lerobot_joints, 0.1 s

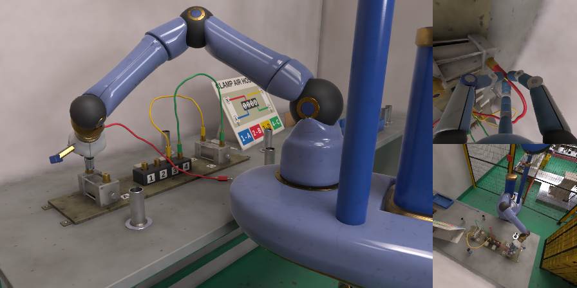R joints 1 57 51 98 75 -79 -52, 629 167 126, 66 -43 -62, 52 -34 79, 8, tips 0 -11 142, 9 8 147, -10 9 147. Torso joints 591. Base. Camera -154 749 428, 51 -81 -29, -85 -53 -1
{"j1.pos": 1.2, "j2.pos": 56.9, "j3.pos": 51.4, "j4.pos": 97.9, "j5.pos": 75.2, "j6.pos": -78.8, "j7.pos": -52.3, "grip.pos": 6, "thumb_x.pos": 0.0, "thumb_y.pos": -10.8, "thumb_z.pos": 142.4, "index_x.pos": 8.6, "index_y.pos": 8.1, "index_z.pos": 147.1, "middle_x.pos": -9.7, "middle_y.pos": 9.3, "middle_z.pos": 147.5, "t1.pos": 590.9, "forward.pos": 0.0, "left.pos": 0.0, "turn_left.pos": 0.0}

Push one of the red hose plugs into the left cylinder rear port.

{"j1.pos": 1.5, "j2.pos": 56.7, "j3.pos": 51.5, "j4.pos": 97.4, "j5.pos": 75.8, "j6.pos": -78.4, "j7.pos": -53.3, "grip.pos": 0, "thumb_x.pos": 0.0, "thumb_y.pos": -14.8, "thumb_z.pos": 142.9, "index_x.pos": 2.6, "index_y.pos": 1.6, "index_z.pos": 140.6, "middle_x.pos": -3.2, "middle_y.pos": 2.3, "middle_z.pos": 140.5, "t1.pos": 590.4, "forward.pos": 0.0, "left.pos": 0.0, "turn_left.pos": 0.0}
